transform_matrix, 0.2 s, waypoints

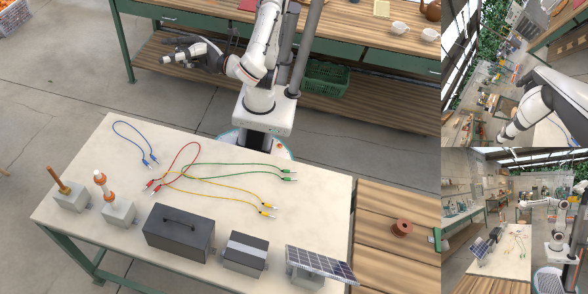R 428 -297 1366, 35 -94 -1, -91 -33 -25, 97, tips 21 -16 175, 22 143 178, 9 62 106, -14 57 94, -30 55 85. Base. Camera 1232 90 1985, -60 -14 -79, -26 96 3
matrix: -0.229 -0.910 0.346 0.428 -0.092 -0.334 -0.938 -0.297 0.969 -0.246 -0.007 1.366; gripper: 0.097; thumb: 0.021 -0.016 0.175; index: 0.022 0.143 0.178; middle: 0.009 0.062 0.106; ring: -0.014 0.057 0.094; little: -0.030 0.055 0.085
base: 0.000 0.000 0.000

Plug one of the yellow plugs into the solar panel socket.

matrix: -0.229 -0.910 0.346 0.429 -0.094 -0.334 -0.938 -0.297 0.969 -0.247 -0.009 1.366; thumb: 0.021 -0.015 0.175; index: 0.022 0.148 0.176; middle: 0.009 0.061 0.106; ring: -0.014 0.057 0.095
base: 0.012 0.036 0.000
